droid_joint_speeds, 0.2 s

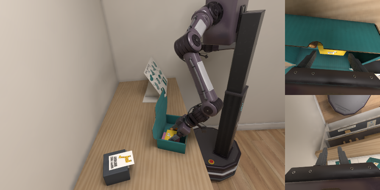R joints -33 16 -26 129 12 -77 -8, 294 -106 962, 23 11 -97, -44 90 0, 30. L joints -26 75 -96 71 69 -14 112, 49 603 874, 60 24 -76, -37 93 0, 93. Torso joints 921. Base. Camera -285 1129 1494, 62 -61 -50, -74 -66 -11

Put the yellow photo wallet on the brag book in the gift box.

[-0.01, 0.00, 0.01, 0.00, 0.00, 0.00, 0.00, 0.73, -0.24, 0.32, -0.10, 0.49, 0.38, -0.06, -0.17, 0.15, 0.000, 0.000, 0.000, 0.00]
